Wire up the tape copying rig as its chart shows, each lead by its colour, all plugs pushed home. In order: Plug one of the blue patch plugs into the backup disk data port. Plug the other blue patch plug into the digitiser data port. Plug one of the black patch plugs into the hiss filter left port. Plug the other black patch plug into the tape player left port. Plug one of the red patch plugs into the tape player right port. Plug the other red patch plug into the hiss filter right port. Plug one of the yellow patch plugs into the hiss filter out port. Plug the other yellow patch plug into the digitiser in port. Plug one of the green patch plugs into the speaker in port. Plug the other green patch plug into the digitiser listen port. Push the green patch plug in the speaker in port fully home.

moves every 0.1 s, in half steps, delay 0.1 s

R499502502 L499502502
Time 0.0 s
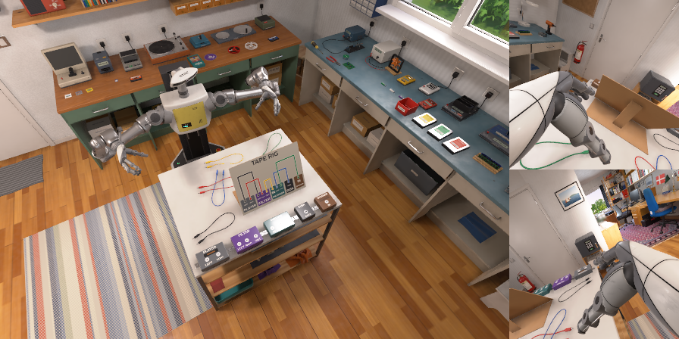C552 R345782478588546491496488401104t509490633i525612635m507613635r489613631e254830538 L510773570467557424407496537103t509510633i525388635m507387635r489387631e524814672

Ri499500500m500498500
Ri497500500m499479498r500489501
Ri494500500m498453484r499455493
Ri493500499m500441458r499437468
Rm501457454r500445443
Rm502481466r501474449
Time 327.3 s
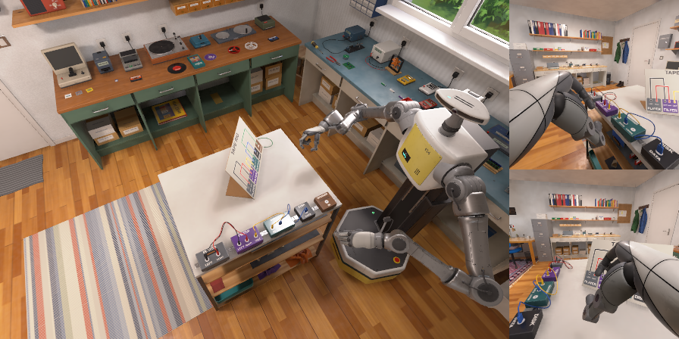C552 R565788506473571435407463498024t515523622i517579623m506547580r489543571e662800592 L589788383451571551587537532014t516471622i517427624m507453580r489456571e711781320

B502431524
B502432524
B501436522
B501442520
B501450517
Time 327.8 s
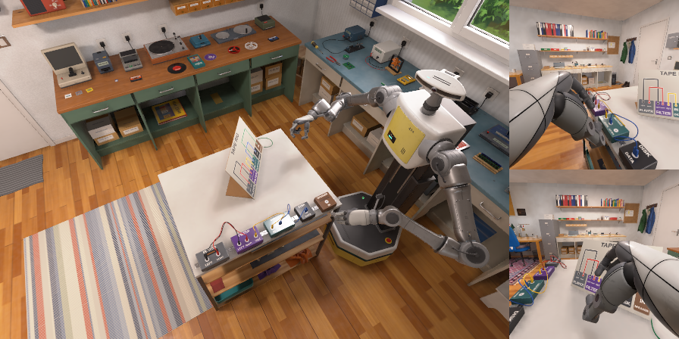C552 R554788529479571432407463490024t515523622i517579623m506547580r489543571e641800626 L588787409447571547584537539014t516471622i517427624m507453580r489456571e716781359

B500459514
B500470510
B500481506
hold
R503498495
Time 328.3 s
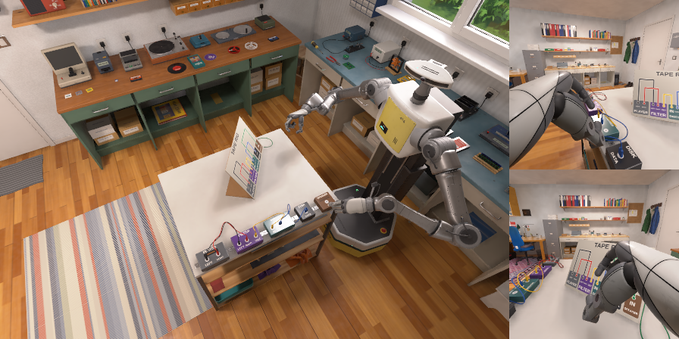C552 R549788538482571432408463487024t515523622i517579623m506547580r489543571e633800637 L588787419445571545583537542014t516471622i517427624m507453580r489456571e717781373

hold
hold
hold
R482506519497500495500
R463514534492502485500
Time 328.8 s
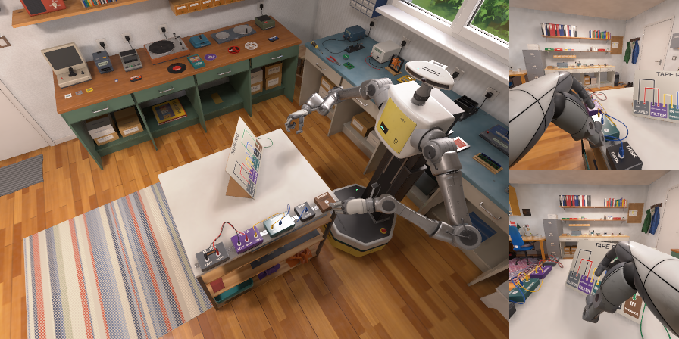C552 R548788538482571431407465487024t515523622i517579623m506547580r489543571e633799638 L588787418445571545583537542014t516471622i517427624m507453580r489456571e717781373

R439522554488504478500
R424528568485506473500
R414530577483506471500
R412530578484508469500
R414530575486508468500
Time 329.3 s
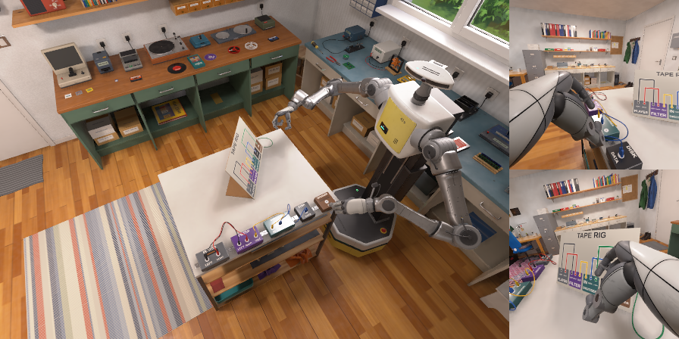C552 R531795552495564424402484493024t515523622i517579623m506547580r489543571e629788644 L588788418445571545583537542014t516471622i517427624m507453580r489456571e717781373

R414532575486510468500
R414532575486510468500
R415534573488512468500
R415536571489512466500
R416542566489514466500
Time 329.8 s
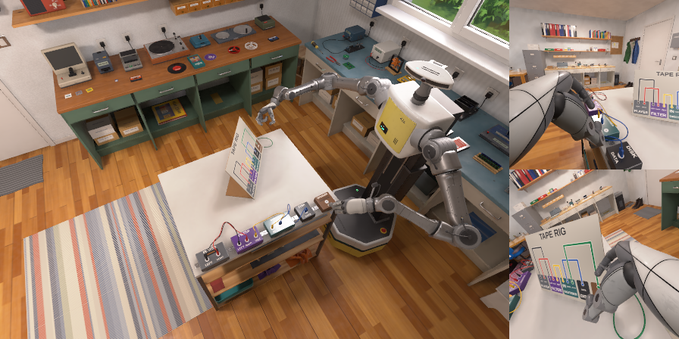C552 R506805573507552415401516502024t515523622i517579623m506547580r489543571e613776642 L588787418445571545583537542014t516471622i517427624m507453580r489456571e717781373

R415550554489516464500
R422560536490516461500
R452558500494514467500
R482550469498512476500
R501534465501508487500
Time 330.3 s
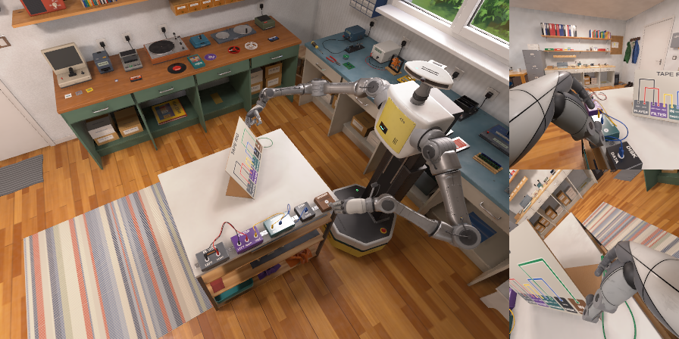C552 R490818578511541409411545510024t515523622i517579623m506547580r489543571e597778626 L587788418446571545583537542014t516471622i517427624m507453580r489456571e717781373

R506520476500504494500
hold
hold
R502498500
hold
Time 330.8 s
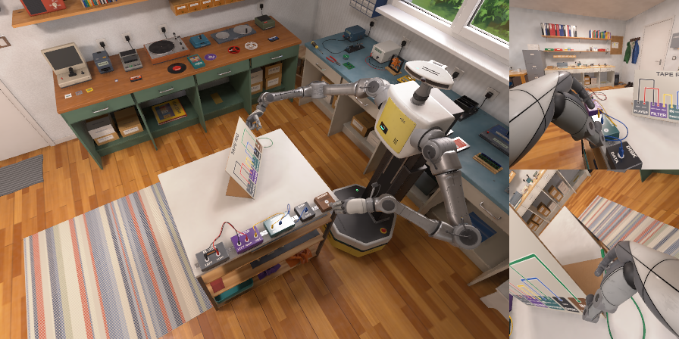C552 R491821574510541409413548512024t515523622i517579623m506547580r489543571e597779624 L588788418445571545583537542014t516471622i517427624m507453580r489456571e717781373

R503498497t500502500i500498500
R504502491t501505500i501495500
R507506480
R508510465t501505500i501495500
R510512456502502500500i500497499
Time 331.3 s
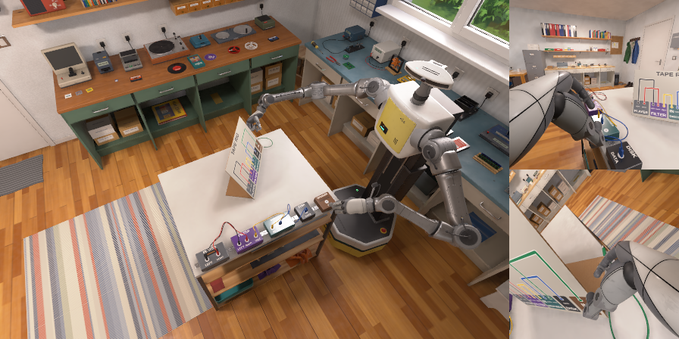C552 R492823570510541409413548512016t516528622i518574624m506547580r489543571e598780624 L588787418445571545583537542014t516471622i517427624m507453580r489456571e717781373

R510512456t500510498i501490497m500500498r500500498
R511512462t499500500i500499500m500500501r500500501
R508506473t500499500m500500501r500500501
R504504484t499496501r500500501
R502500493
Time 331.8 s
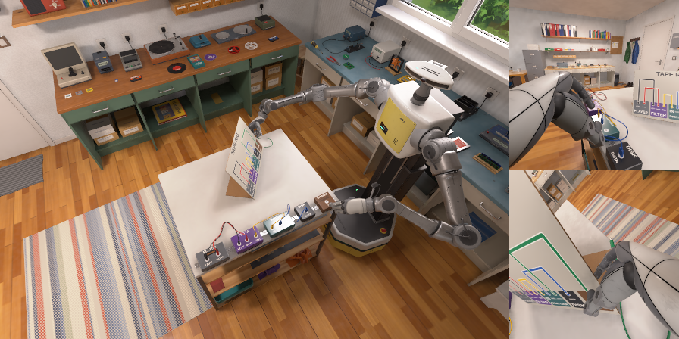C552 R493826562510542410413548513013t516530622i518571623m507547580r489543572e598783622 L588787418445571545583537542014t516471622i517427624m507453580r489456571e717781373

hold
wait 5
R504496499
hold
hold
hold
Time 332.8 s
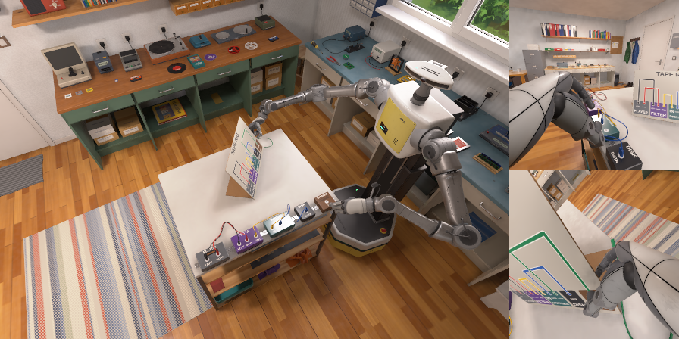C552 R493826562510542410413548513013t516530622i518571623m507547580r489543571e598783623 L588787418445571545583537542014t516471622i517427624m507453580r489456571e717781373

Rt501503500i500497500
Rt501505500i500496500
Ri500495500
Rt501505500i501495500
Rt501505500i501495500
Rt501505500i501495500
Rt501505500i500495500
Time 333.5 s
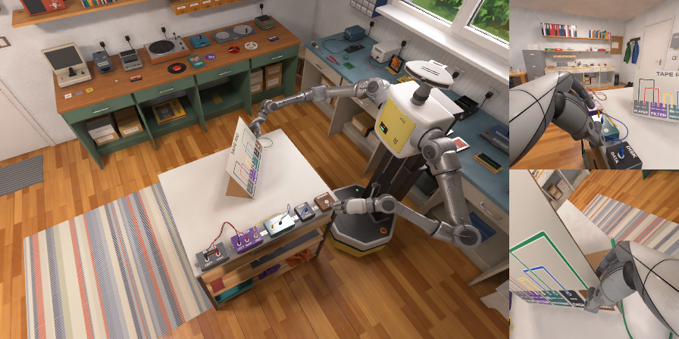C552 R493826562510542410413548513003t517537622i519565624m507547580r489543571e598783623 L588787418445571545583537542014t516471622i517427624m507453580r489456571e717781373

Rt501505500i500495500
Rt501505500i500495500
Rt501505500i501495500
Rt500501500i500499499
Rt500506497i501493495m500500498r500500498
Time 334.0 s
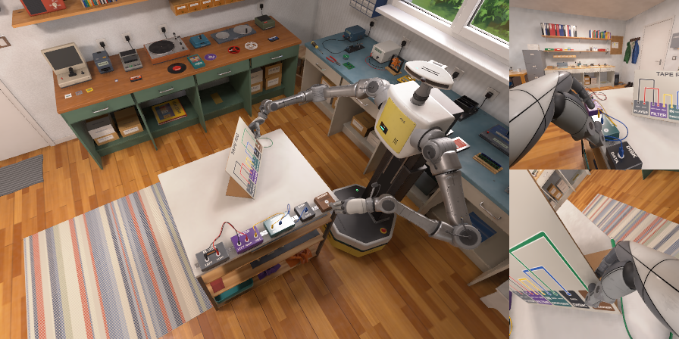C552 R493826562510542410413548513000t518543623i519560625m507547580r489543571e598783623 L588788418445571545583537542014t516471622i517427624m507453580r489456571e717781373

Rt501513493i502486491m500500496r500500497
Rt502518491i504482489r500500497
Rt502517492m500500497r500500497
Rt502517492m500500497r500500497
Rt502517492m500500497r500500497
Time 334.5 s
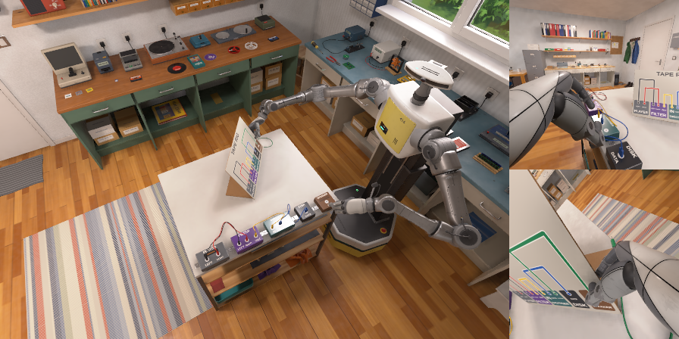C552 R493826562510542410413548513000t519544621i519558623m507547576r489544567e598783622 L588787418445571545583537542014t516471622i517427624m507453580r489456571e717781373

Rt502517492m500500497r500500497
Rt502517492m500500497r500501497
Rt502517492m500500497r500501497
R507496496500502500500t502517492m500500497r500501497
R516496488500504500500t502517492m500500497r500501498
R527498477500508502500t501517492i503484491m500501497r500501498
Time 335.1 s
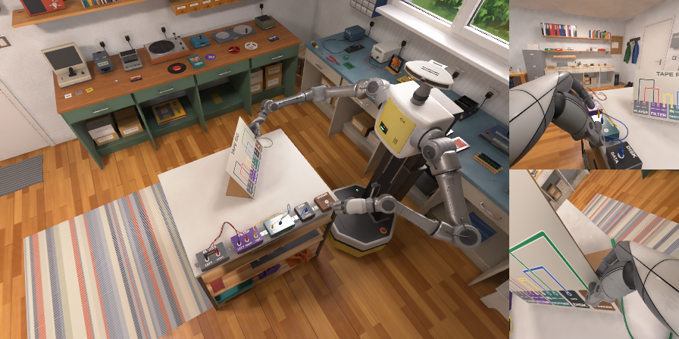C552 R494826561509541409414549513000t519545621i519558623m507547570r489545562e599783623 L588788418445571545583537542014t516471622i517427624m507453580r489456571e717781373

R535498468500512502500t501517492r500501499
R538496464500512500500t501517492m500501499r500501499
R540496461498512500500t502517492i503483490
R538498462498512500500t502517492
R538500464500512500500t502517492
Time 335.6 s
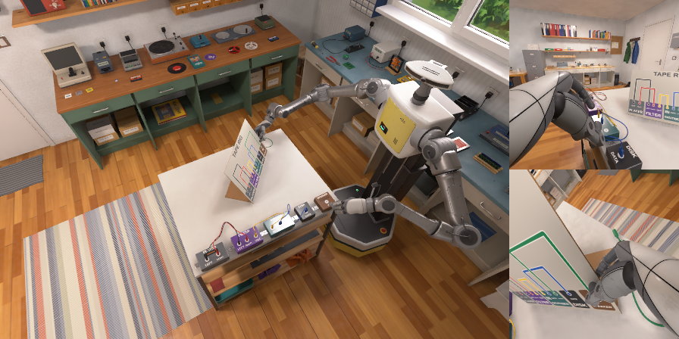C552 R503825552499542409416548523000t519545622i519559623m507548568r489546560e608788628 L588788418445571545583537542014t516471622i517427624m507453580r489456571e717781373

R538498464500512502500t502517492
R538496464499514502500t502517492
R538498462498514500500t502517492e527540485
R538498464498512500500t502517492
R538500464500512500500t502517492
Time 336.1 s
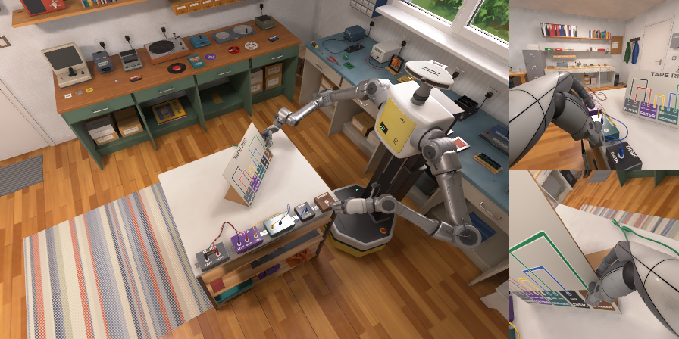C552 R511825543489542410419548532000t519545622i519559623m507548568r489546560e614796627 L588787418445571545583537542014t516471622i517427624m507453580r489456571e717781373

R538498464500514502500t502517492
R538498462500514502500t502517492
R536498462498512500500t502517491
R530498470498510500500t502517491
R523498478500508500500t502517492
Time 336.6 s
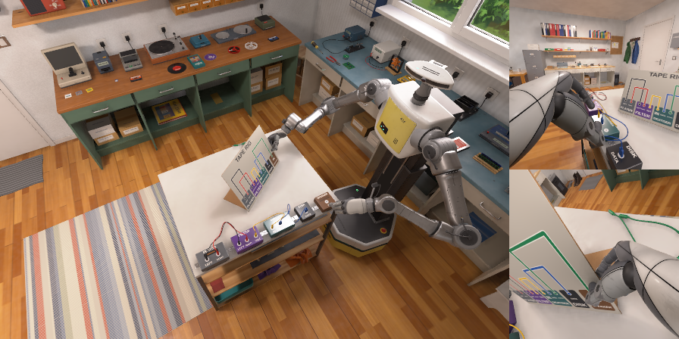C552 R520825534478542412423548542000t519545622i519559623m507548568r489546560e621807620 L588788418445571545583537542014t516471622i517427624m507453580r489456571e717781373

R514498488t502517492
R507500496500502500500t502517492
Rt502517492
Rt502517492
Rt502517492
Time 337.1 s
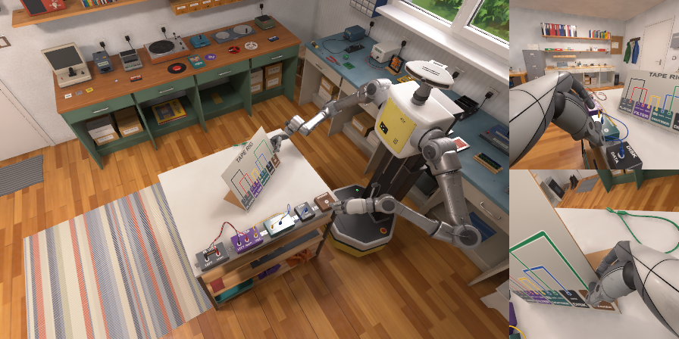C552 R522826532476542412424548544000t519545622i519559623m507548568r489546560e624811617 L588788418445571545583537542014t516471622i517427624m507453580r489456571e717781373

R509498496500502502500t502517492
R520498489500506502500t502517491
R534498481500510500500t502517491
R543496475498514500500t502517491e530532470
R548496471499516502500t501517492i503484491
R548498471500516502500t501517492
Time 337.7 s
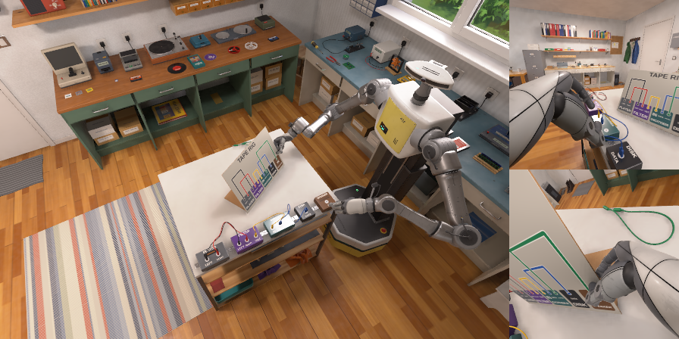C552 R529825528468541415428548550000t519545622i519559623m507548568r489546560e631818611 L588788418445571545583537542014t516471622i517427624m507453580r489456571e717781373

R548500471500516500500t501517492
R548500469500516500500t502517491
R546498470500514500500t501517491i502483490
R546500470500514500500t501517491e530524455
R546500468500514500500t502517491e528522454
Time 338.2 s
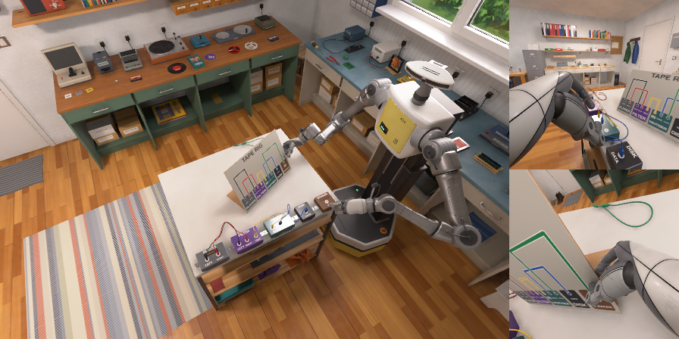C552 R540825520457541420436548559000t519545622i520559623m507548568r489546560e640826599 L588788418445571545583537542014t516471622i517427624m507453580r489456571e717781373

R543500465500516500500t502517491e528522448
R537498460500516500500t502517491e524520440
R534498456500514502500t502517491e519518437
R530500453500514502500t502517491e517516438
R528500454500514500500t502517491e517512436
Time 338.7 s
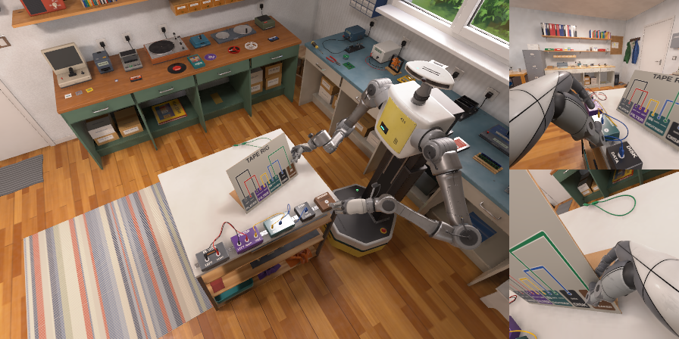C552 R549825512447541426443548567000t519545622i520559623m507548568r489546560e646830587 L588788418445571545583537542014t516471622i517427624m507453580r489456571e717781373

R528498454500514500500t502517491e515508436
R528498454500514500500t502517491e513506437
R528498454500514500500t502517491e512504439
R526498454500514500500t502517491e512502439
R522498464500512500500t502517491e510500450
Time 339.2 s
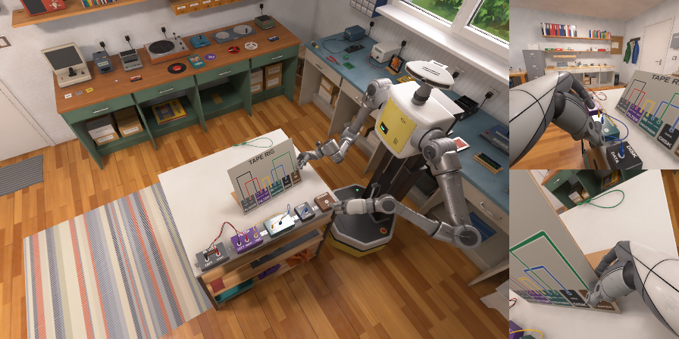C552 R556825498437541434454548574000t519545622i520559623m507548568r489546560e651833568 L588788418445571545583537542014t516471622i517427624m507453580r489456571e717781373

R516498473500508500500t502517491e507498463
R509498487500504500500t502517491e501498479
R505498497t502517491
R502498501
hold
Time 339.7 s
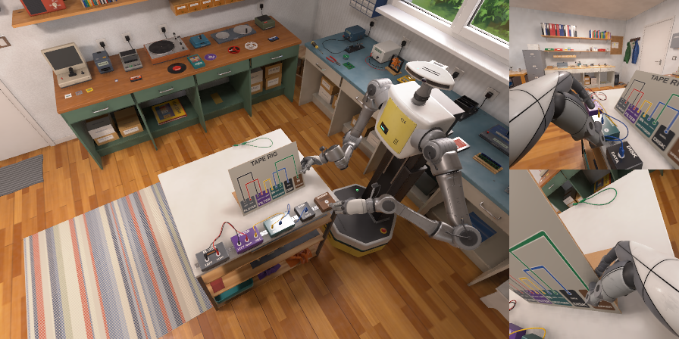C552 R559825493434541437458549577000t519545622i520559623m507548568r489546560e652833563 L588788418445571545583537542014t516471622i517427624m507453580r489456571e717781373

hold
hold
R501498504
hold
hold
R501498504
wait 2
Rt501510495i501490495
Rt500501500i500499500
Rt500499500i500501500
hold
Rt500499499i500501499
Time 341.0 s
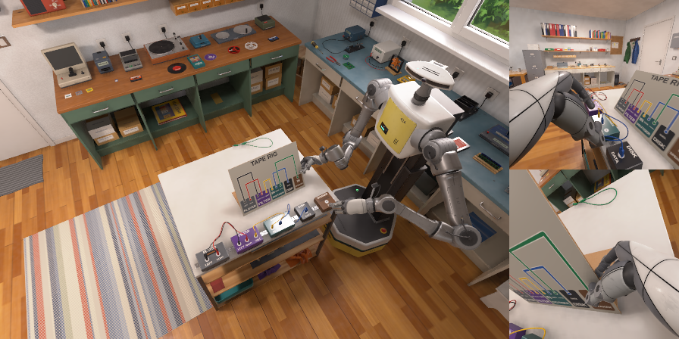C552 R558825494434541437458548577000t519544622i520560624m507548568r489546560e652833564 L588788418445571545583537542014t516471622i517427624m507453580r489456571e717781373

hold
Rt499495500i500504500
Rt499491501i499508500m500499505r500498505
Rt498488501i498511500m500498508r500497507
Rt498490500i498508500m500498508r500497507
Rt499494500m500500507r500499506
Rr500500504
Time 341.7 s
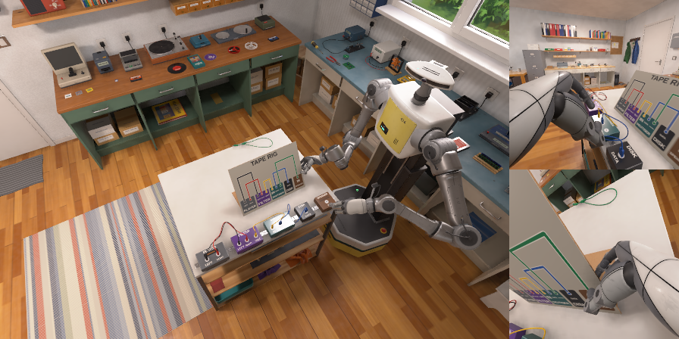C552 R558825494434541437458548577012t516531622i518572623m507546576r489543567e652833564 L588788418445571545583537542014t516471622i517427624m507453580r489456571e717781373

Rm500501503
hold
R503496505r500500501
R509494510m500500501
R516490516
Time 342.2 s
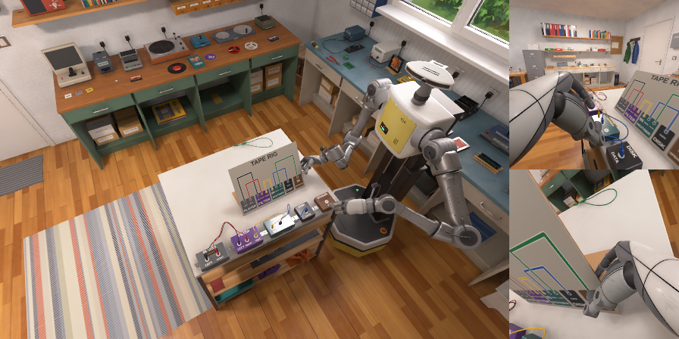C552 R559825494434541437458548577014t516529622i518573623m507547580r489543571e653833564 L588788418445571545583537542014t516471622i517427624m507453580r489456571e717781373

R524484523
R529478534500498502500
R533472548505494503500e514504540
R526462564510486506500e500500564
R511454578516472508500e479494596
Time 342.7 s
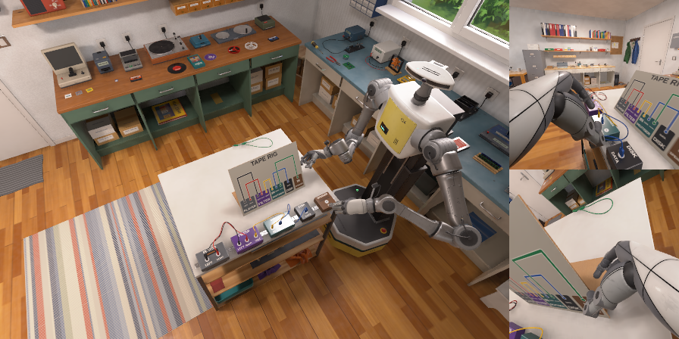C552 R566820502435542436454546576014t516529622i518573623m507547580r489543571e656834569 L588788417445571545583537542014t516471622i517427624m507453580r489456571e717781373

R493452586524462513500e460484621
R478454584527456516500e447470635
R468456578527456516500e442454640
R465456575527456518500e443438644
R465456573528456520500e452422646
